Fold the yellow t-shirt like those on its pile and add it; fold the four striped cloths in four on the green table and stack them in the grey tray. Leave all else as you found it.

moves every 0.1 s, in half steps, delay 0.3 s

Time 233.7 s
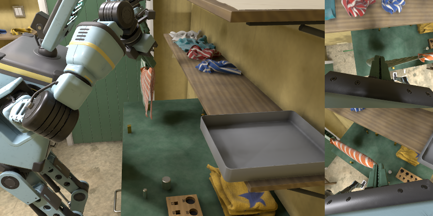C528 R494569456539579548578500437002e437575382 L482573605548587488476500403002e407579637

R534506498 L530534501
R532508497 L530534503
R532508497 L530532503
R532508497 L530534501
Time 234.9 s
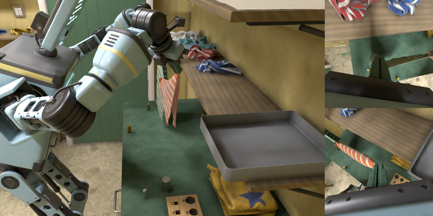C528 R515574454539579548578500437002e445577389 L502595606549587488476500403002e414588636

R526512499 L528538503
R526512497 L526536505
R522512498 L520532502
R518510500 L518526502e506502497
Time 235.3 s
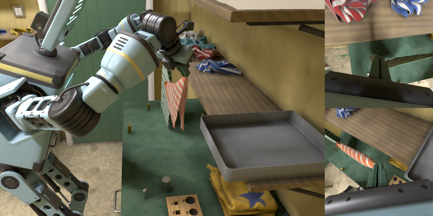C528 R521576454539578548578500437002e448578392 L509603607549586488476500403002e417591635

R514506499498500500500e501496506 L512520501
R508504497 L508512501
R504500498 L504506500
hold
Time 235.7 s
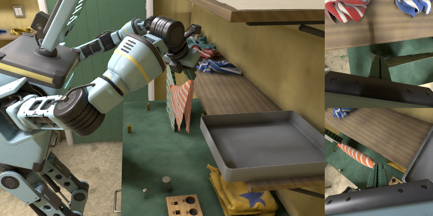C528 R526579454539579548578500437002e450579394 L514611607549587488476500403002e419593634

R500500500
hold
hold
hold
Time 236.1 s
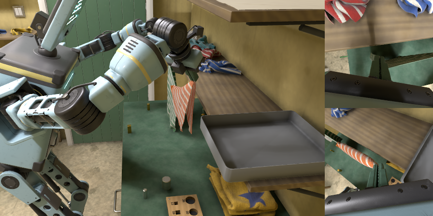C528 R528580453539579548578500437002e450578395 L515612607549586488476500403002e419594634

hold
hold
hold
hold
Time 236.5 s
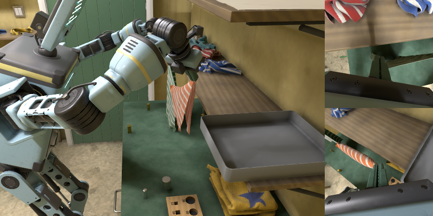C528 R528580453539579548578500437002e450578395 L515612607549586488476500403002e419594634

hold
hold
hold
hold
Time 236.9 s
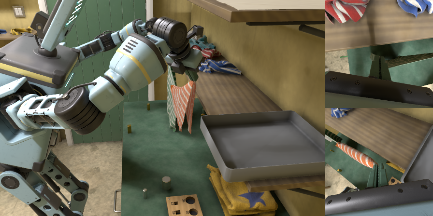C528 R528580453539579548578500437002e450578395 L515612607549586488476500403002e419594634

hold
hold
hold
hold
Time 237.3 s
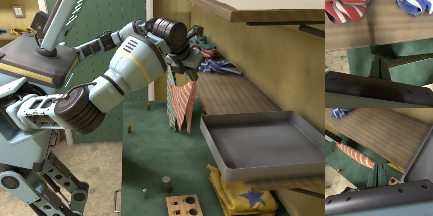C528 R528580453539579548578500437002e450578395 L515612607549586488476500403002e419594634

hold
hold
hold
R498492500 L500498500
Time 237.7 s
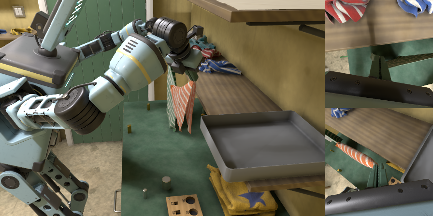C528 R528580453539579548578500437002e450578395 L515612607549586488476500403002e419594634

R498484500 L500494500
R500474500 L500490500
R500468500 L500490500
R500460500 L498490500
R498458500502500500500 L496490498500500502500
R488478501 L486502497
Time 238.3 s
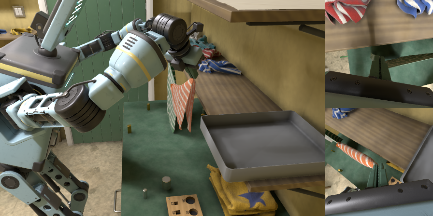C528 R527576453539579548578500437002e450576396 L515611607549586488476500403002e419593633

R478502498 L476518495
R472524497 L470530497
R472536499 L468534497
R472542497 L468540497
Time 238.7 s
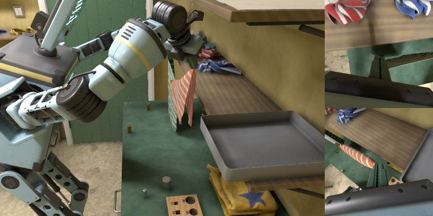C528 R526569454539579548578500437002e450572399 L514610607548587488476500403002e419593634

R472542497 L470540497
R472540497 L470540497
R472540499 L470538497
R474540497 L470540497
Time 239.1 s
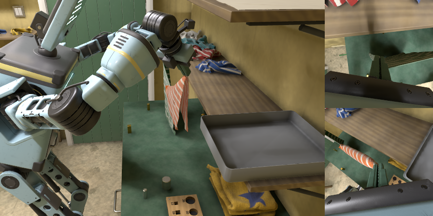C528 R520576453539579548578500437002e447578391 L507617606548587488476500403002e412596638

R474540497 L472540497
R474540497e481516474 L472542497
R476540499e478514476 L472542497
R476538497 L472542497
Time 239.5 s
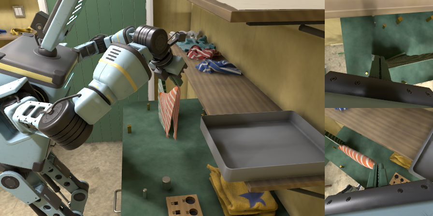C528 R514585452539579548577500437002e443583384 L500626606548587488476500403002e406600642

R476538497 L472542497
R478538498 L474540497
R478540498500498502500 L474542497
R478540498 L474542497
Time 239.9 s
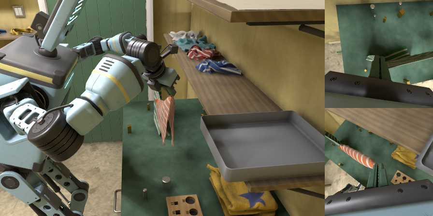C528 R509594452539579548577500437002e438587379 L494636605548587488476500403002e400603644

R478538500 L474542495
R478538500 L474542497
R478538498 L474542495
R480538498 L472542497
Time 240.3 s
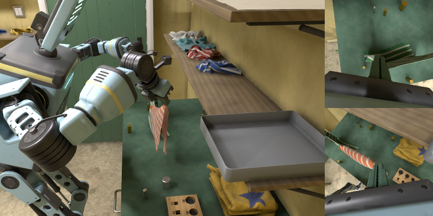C528 R504603452538579548578500437002e434591374 L489645604548587488476500403002e394605646

R480538498 L472542495
R478538500 L474542497
R478538498 L474542497
R478538500 L472542497
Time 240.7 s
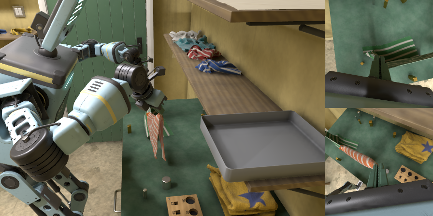C528 R500611451539579548578500437002e430595371 L483654603548587488476500403002e389607647

R478538500 L472542495
R478538500 L474542495
R478538502 L474540497
R480538502502500500500 L472542497
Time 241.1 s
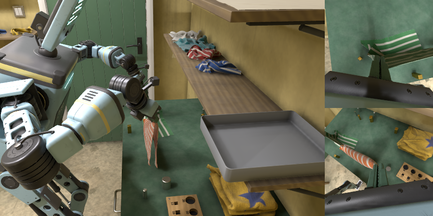C528 R495619451539579548578500437002e426598368 L477663603548587488476500403002e384608648

R480536502 L472542497
R478536502 L474540495
R477538504 L474542495
R479538504 L472542497
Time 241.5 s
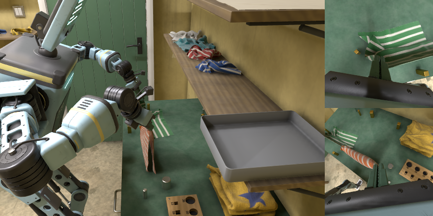C528 R490628451539579548578500437002e422600366 L471673602548587488476500403002e381610649

R479536504e485500492 L472542497
R479536504500498500500 L472542495
R479534504 L474540495
R481534504 L478536498
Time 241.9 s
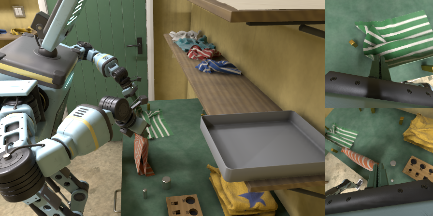C528 R486636452539579548578500437002e418603364 L465682601548587488476500403002e378611649

R485524504 L482528498
R490520503 L486522499
R494514501 L490516499
R496506500 L494508499
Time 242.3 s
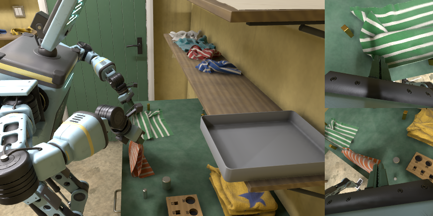C528 R481644453539579548578500437002e416603363 L460691600548587488476500403002e377612649

R498502500
hold
hold
hold
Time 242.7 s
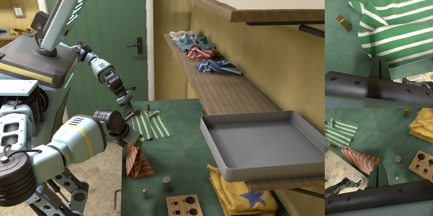C528 R480647453538579548578500437002e415604363 L458694600548587488476500403002e376612649

hold
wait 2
L500500500500500500520
hold
hold
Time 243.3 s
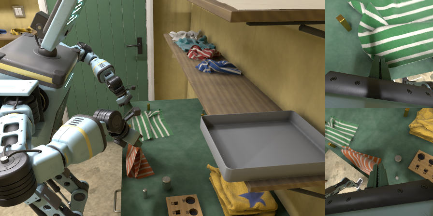C528 R480647453538579548578500437002e415604363 L458694600548587488476500403002e376612649

hold
hold
hold
R504502500 L496492502
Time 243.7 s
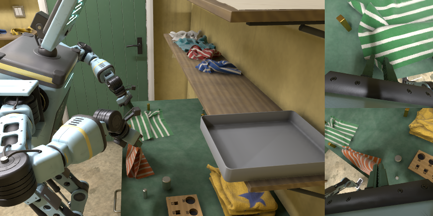C528 R480647453538579548578500437002e415604363 L458694600548587488476500403022e376612649

R508502503 L492482503
R512504503 L487470505
R517508506 L486460503
R527512507 L492448497500502500500
R535514510 L503440488502504502503
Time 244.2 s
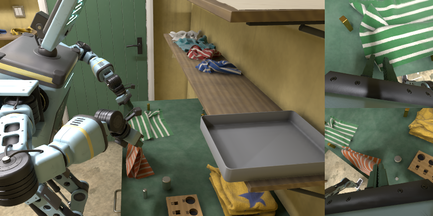C528 R481647454538579548578500437002e416604363 L456692600548587488476500403022e375611649

R537514510 L510440477502506504500
R535514512 L516446467502506504500
R531514509 L518450460502504504500
R529514509 L519454454500504504503
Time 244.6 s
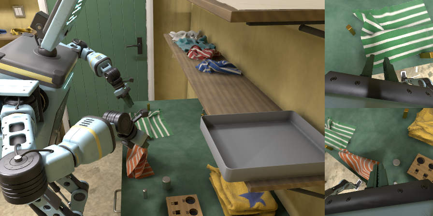C528 R487650455538579548578500438002e421605365 L455680599547587488474500403025e371607649

R529514509 L521458452500504504500e553506496
R531514511e525500515 L522462448502504504500e563502493
R531516511 L522464444502504504500e570502489
R531516511 L520470442502504504500
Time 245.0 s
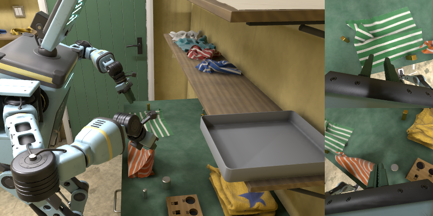C528 R494653458538579548578500438002e427607368 L459669590544589487471500404028e377609649

R529518511 L518478440502506504500
R531516513 L519482438500506502503
R531518513 L519488436500506500500
R529518515 L517490435500508500500
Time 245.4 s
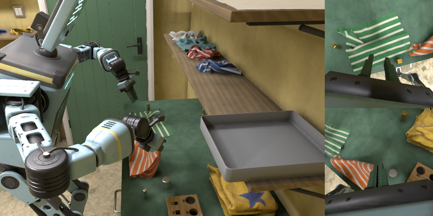C528 R501657460538579548578501438002e432608372 L464662577541590487468500405028e392609647

R527518515 L517490433500508500500
R525518513 L515490433500506500500
R523518512 L515490433500506500500e565500459
R523516514 L515492433498508500500e559498458
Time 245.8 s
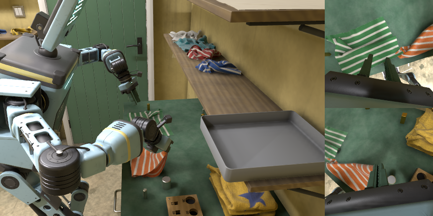C528 R507661463538579548578501438002e438610376 L467659563539591484463500407031e407611641

R523516512 L513494433498508500500e557500456
R521518514 L513496433500506500500
R519516514 L513496433500506498500
R517514512 L511496435500506498500
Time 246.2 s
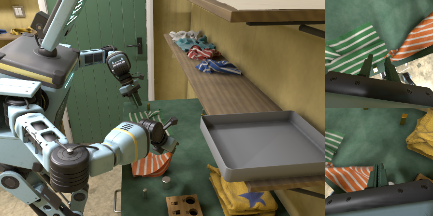C528 R513665466538579548578501438002e442612380 L471657548538591482458500409031e422612632

R513514509e513498513 L508498443500506500500
R509510509e511498513 L507500452
R509506507 L506500464500504500500
R506506505 L503500474
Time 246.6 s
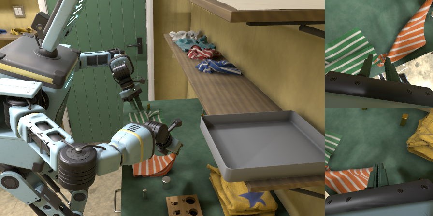C528 R516668469538579548578501438002e445614384 L473656534538591481454500411031e434613621

L501502488
L500500496
hold
R500500500
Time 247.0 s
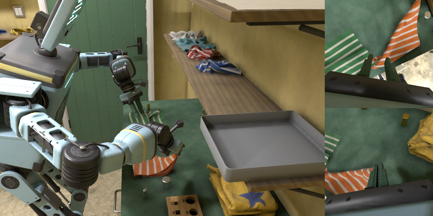C528 R518670470538579548578501438002e447614386 L474656527537591480452500413031e439613614

R500500500
R498494502 L500498504
R493486505 L499498506
R491476507 L499498508
R487470509 L499498512
R485462510 L498496516
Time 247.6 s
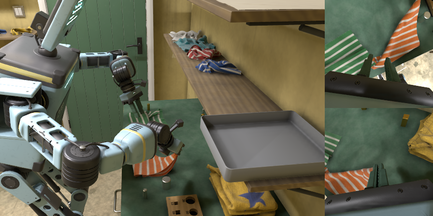C528 R518669471538579548578501437002e447614386 L474656527537591480452500413031e439613613

R483458510 L498496518
R481456512 L498496518
R479454512498500500500 L498496518
R481454512 L498494518
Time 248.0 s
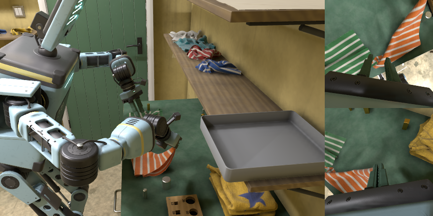C528 R515662473538579548578500437002e447611385 L474655530537591480452500413031e438613616

R481454512 L498494518
R481454512e500476498 L498496518
R481454512e502474500 L498496518
R480456514e502478502 L498496518e486492517
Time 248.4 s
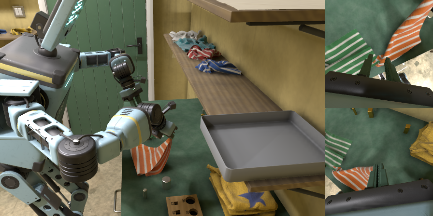C528 R510652475539579548578500437002e447608385 L474654534537591480451500413031e435612619

R480454514 L498494518
R483452512 L498494518
R481458512 L498498518
R481456512 L498496518498500500500
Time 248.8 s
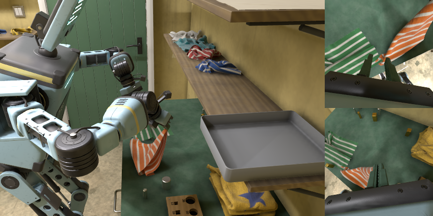C528 R506641478539579548578500437002e447603385 L473653538537591480452500413031e432612622

R481454512 L498494518
R480454514500502500500 L498494518
R480456514 L498496518
R485460510500500500500 L498498516
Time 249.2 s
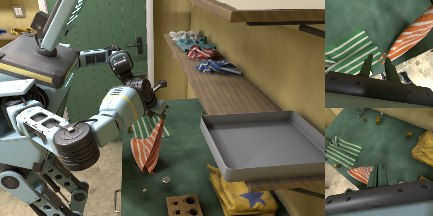C528 R502631481539579548578500437002e447599385 L473652542537590479452500412031e429611626

R487468509 L499498512
R489476507e500482502 L499498510
R493482505 L499498506
hold
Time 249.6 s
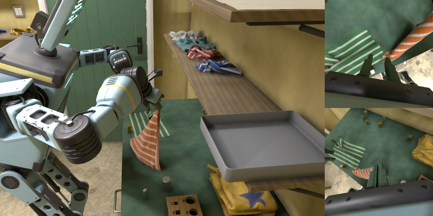C528 R498622483539579547577500437002e448594387 L472651545537590479452500413031e426610629

L502498502
hold
R500500500 L500500500
hold
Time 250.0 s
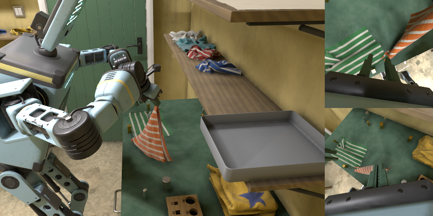C528 R497619484539579547577500437002e448592388 L472651547537590479451500413031e425610630

hold
hold
hold
hold
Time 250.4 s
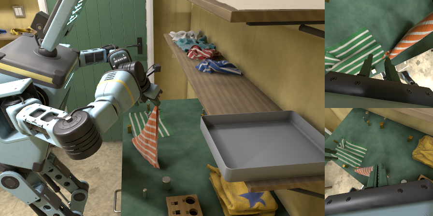C528 R497619484539579547577500437002e448592388 L472651547537590479452500413031e424610630

hold
hold
hold
hold
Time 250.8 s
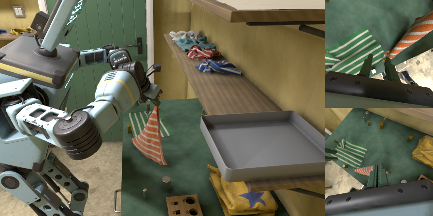C528 R497619484539579547577500437002e448592388 L472651547537590479452500413031e424610630

hold
hold
hold
hold
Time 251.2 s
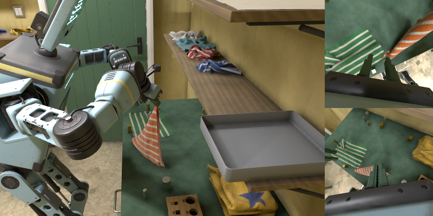C528 R497619484539579547577500437002e448592388 L472651547537590479452500413031e424610630

hold
hold
hold
hold
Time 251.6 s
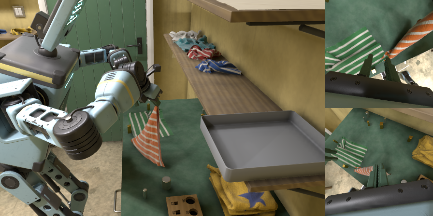C528 R497619484539579547577500437002e448592388 L472651547537590479452500413031e424610630

hold
hold
hold
hold
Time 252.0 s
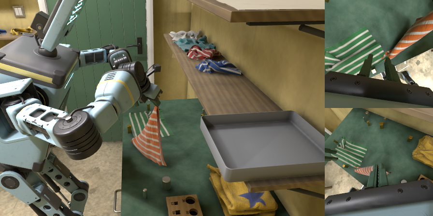C528 R497619484539579547577500437002e448592388 L472651547537590479452500413031e424610630

hold
hold
R494498499
R490494499
R484490498
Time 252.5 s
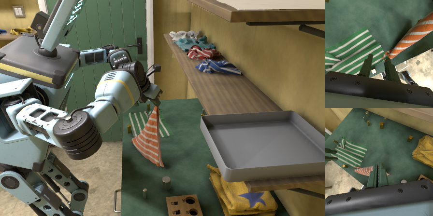C528 R497619484539579547577500437002e448592388 L472651547537590479452500413031e424610630

R478490498
R472488497
R468486497
R464488496
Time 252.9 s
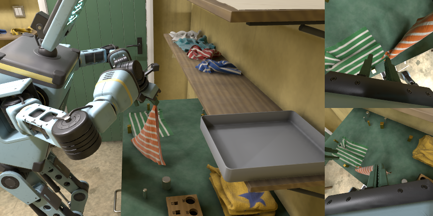C528 R495618484539579547577500437002e448591387 L472651547537590479452500413031e424610630

R464492496
R464496496
R462500496
R462500496
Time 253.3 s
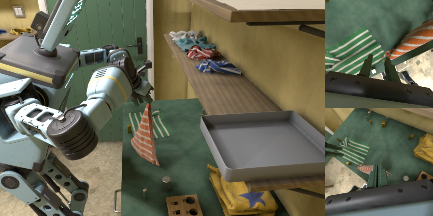C528 R488615483539579547577500437002e446590385 L472651547537590479452500413031e424610630

R462500496e487494487
R462500496500498502500e487494487
R464502496e489494491
R470506497
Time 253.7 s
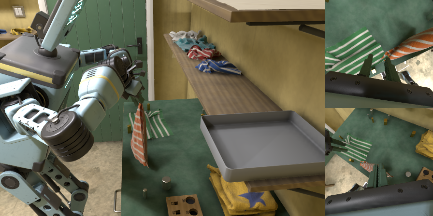C528 R480615483539579547577499437002e444589383 L472651547537590479452500413031e424610630

R476512497
R486520497 L500502500500500502500
R496522496
R500520498
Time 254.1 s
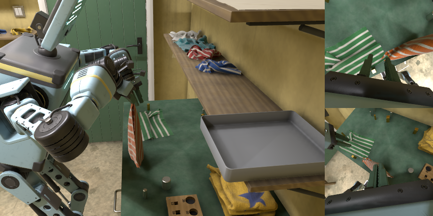C528 R472615482539579548578500437002e441588381 L472651547538590479452500413031e424610630

R500514498
hold
R500502500
hold
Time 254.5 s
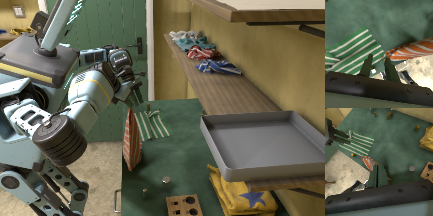C528 R470620481539579548578500437002e440590380 L472651547537591479452499413031e424610630

hold
hold
R506502501
R512502501
